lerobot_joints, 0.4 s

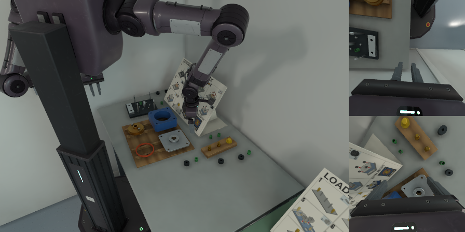R joints 27 93 -91 120 -19 -29 -2, 231 -388 887, 17 -4 -98, -97 -19 -16, 110. L joints -39 8 -10 129 0 -89 57, 248 183 922, 0 0 -100, -71 71 0, 23. Torso joints 899. Base. Camera -604 -623 1590, 73 29 -61, 36 -93 -2
{"right_j1.pos": 26.8, "right_j2.pos": 92.9, "right_j3.pos": -90.6, "right_j4.pos": 120.4, "right_j5.pos": -18.8, "right_j6.pos": -28.6, "right_j7.pos": -2.5, "right_grip.pos": 100, "left_j1.pos": -39.5, "left_j2.pos": 7.8, "left_j3.pos": -9.8, "left_j4.pos": 129.1, "left_j5.pos": 0.4, "left_j6.pos": -88.9, "left_j7.pos": 57.0, "left_grip.pos": 21, "t1.pos": 898.8, "forward.pos": 0.0, "left.pos": 0.0, "turn_left.pos": 0.0}

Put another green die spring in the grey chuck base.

{"right_j1.pos": 36.5, "right_j2.pos": 103.3, "right_j3.pos": -105.8, "right_j4.pos": 121.6, "right_j5.pos": -19.7, "right_j6.pos": -20.2, "right_j7.pos": -4.8, "right_grip.pos": 100, "left_j1.pos": -39.4, "left_j2.pos": 7.7, "left_j3.pos": -9.7, "left_j4.pos": 128.8, "left_j5.pos": 0.4, "left_j6.pos": -88.7, "left_j7.pos": 56.9, "left_grip.pos": 21, "t1.pos": 900.1, "forward.pos": 0.0, "left.pos": 0.0, "turn_left.pos": 0.0}
